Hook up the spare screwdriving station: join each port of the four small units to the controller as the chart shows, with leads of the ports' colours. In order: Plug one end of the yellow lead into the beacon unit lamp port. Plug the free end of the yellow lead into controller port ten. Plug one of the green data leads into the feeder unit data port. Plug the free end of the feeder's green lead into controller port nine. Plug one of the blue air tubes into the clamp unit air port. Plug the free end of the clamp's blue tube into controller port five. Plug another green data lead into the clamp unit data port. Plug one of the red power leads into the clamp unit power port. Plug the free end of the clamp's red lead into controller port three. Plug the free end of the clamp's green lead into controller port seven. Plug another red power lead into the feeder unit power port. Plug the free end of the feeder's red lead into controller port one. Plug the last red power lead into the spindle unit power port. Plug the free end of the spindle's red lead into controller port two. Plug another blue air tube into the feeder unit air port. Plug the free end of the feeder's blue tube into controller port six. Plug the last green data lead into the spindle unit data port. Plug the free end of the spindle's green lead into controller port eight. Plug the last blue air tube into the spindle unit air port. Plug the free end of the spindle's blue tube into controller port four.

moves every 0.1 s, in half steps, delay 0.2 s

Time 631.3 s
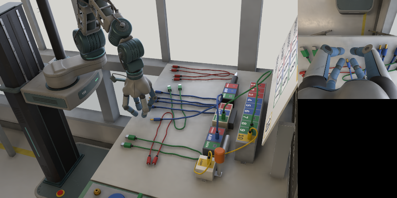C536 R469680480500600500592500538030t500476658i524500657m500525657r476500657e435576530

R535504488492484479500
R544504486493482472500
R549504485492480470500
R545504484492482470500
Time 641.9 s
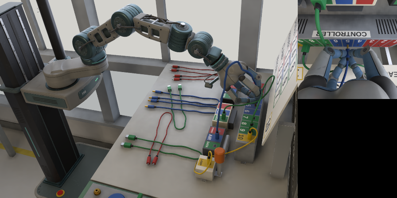C536 R571660457567569471572449547008t500485656i517500656m500511654r489500653e467601513

R506506496
R503506499
R500510500
hold
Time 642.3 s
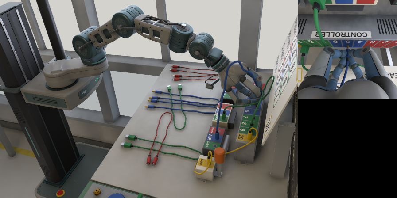C536 R572660457567569471572449547008t500485656i517500656m500512654r489500653e468602513

hold
R500506500
hold
R500508500
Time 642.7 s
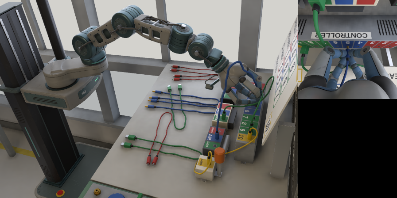C536 R571661457567568471572449547008t500485656i517500656m500512654r489500653e468602513

R503514499
R504522497498500499500
R505528498499500497500
R504528497499500497500
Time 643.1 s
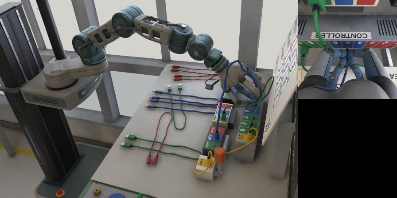C536 R571661457567568471572449547008t500485656i517500656m500512654r489500653e468602513

R505528498
hold
R501508498
R498496499
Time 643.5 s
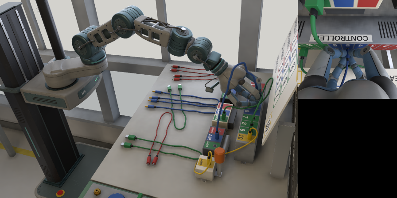C536 R572663457569567471571448548008t500485656i517500656m500512654r489500653e468603513

R498494499
hold
hold
hold
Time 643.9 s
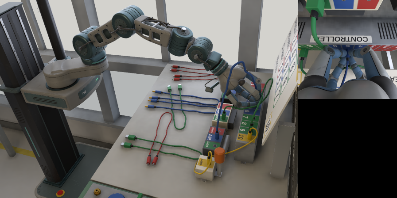C536 R571663457568567471571449547008t500485656i517500656m500512654r489500653e468602513

hold
R500496500
R500500500
R500504500t500524484m500470476r530500477
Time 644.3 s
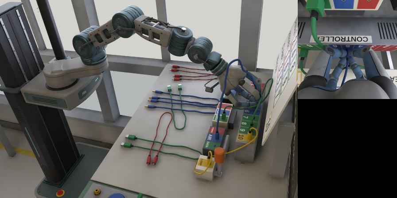C536 R571663457568567471571448547008t500485656i517500656m500511654r489500653e468602513

Rt500517490i472500482m500478485r521500486
R500500500t500502498i491500495m500497498r502500498
Rt500492501i506500501m500511503r488500503
Rt500491501i508500501m500514503r486500504
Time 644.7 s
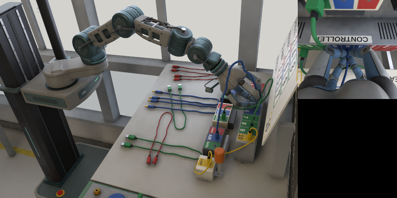C536 R571663457568567471571448548008t500484656i517500656m500512654r489500653e468602513

Rt500491502i508500502m500514504r485500505
R498500499t500493502m500507502r487500504
R492492503i502500501m500502501r489500504
R484482506t500496501r491500502
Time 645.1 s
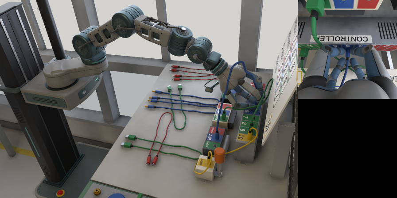C536 R571663457568567471571448547030t500476657i524500657m500525657r478500656e468602513

R478470509m500499500
R472462513t500499500r497500501e476472522
R461460513501498503500t500502499i498500499m500498499r501500499
R450462512502498505500t500504498i495500498m500496498r505500498
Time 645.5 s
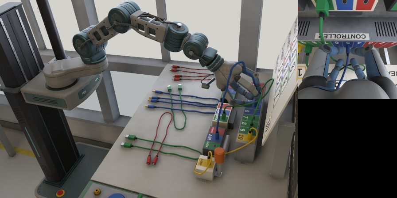C536 R568658458568567471571448548034t500472658i525500658m500525658r470500659e465598515

R429466506504500511500t500503499i496500499m500497499
R410470508508500517500t500501500i501500500m500501500
R396472509509498519500t500499501i504500501m500504501r501500500
R393476507508498521500
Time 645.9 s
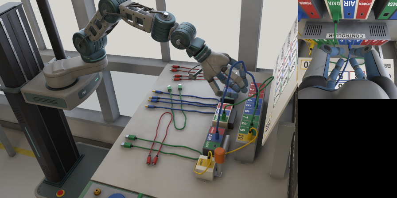C536 R555651461565571472573451547028t500475657i522500657m500522656r473500657e457590520

R391488502509498524500
R391500497508498526500
R390516486507500528500
R393524483505500527500
